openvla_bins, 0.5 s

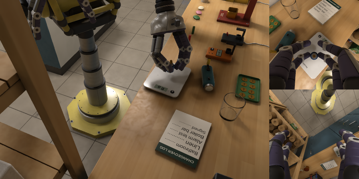R -292 -274 908, 1 70 72, 85 -39 37, 202, tips 29 -117 235, 29 116 235, -29 116 235, -29 -116 235. L 174 -107 1005, 17 97 20, -96 21 -19, 26, tips 29 26 234, 29 -26 235, -29 -28 235, -29 29 236. Camera 733, -1 -70 -72

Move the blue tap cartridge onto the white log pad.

128 128 128 128 128 128 255 128 128 128 128 128 128 128 128 128 128 128 128 128 117 117 128 128 128 34 128 128 128 128 128 128 128 130 127 128 125 127
